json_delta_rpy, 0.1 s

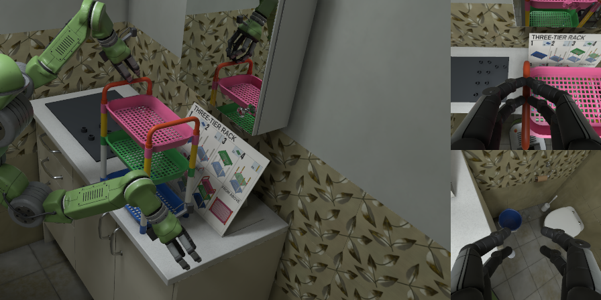R 344 -616 140, 33 -52 -79, -59 -77 26, 49, tips 19 -32 146, 18 33 147, -18 32 147, -18 -33 147. L 581 -105 416, 52 -12 -84, -24 -97 -1, 0, tips 19 6 147, 18 -6 147, -18 -8 147, -18 10 147. Base. Camera -459 -1211 1142, 70 47 -54, 62 -77 14

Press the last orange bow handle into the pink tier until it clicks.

{"left": {"position": {"x": 0.1, "y": 0.8, "z": 7.6}, "thumb": {"thumb_x": 0.0, "thumb_y": 1.2, "thumb_z": 0.2}}}
